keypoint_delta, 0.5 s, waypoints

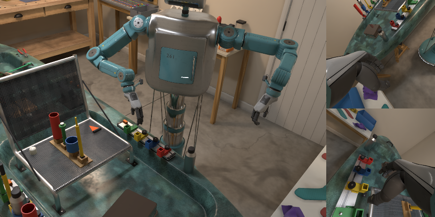R -79 926 1290, 1 100 -1, 43 -1 -90, 77, tips 15 1 124, 24 93 126, 6 93 126. L 519 818 1187, 25 95 19, 76 -31 58, 40, tips 15 -19 124, 24 -74 125, 6 -74 126. Base. Camera 1066, 4 55 83, 100 -6 0

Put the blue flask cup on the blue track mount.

R363384421530501513477501488t500499500i500500500m500500500 L500500500497501498504498503t500499500i500500500m500501500
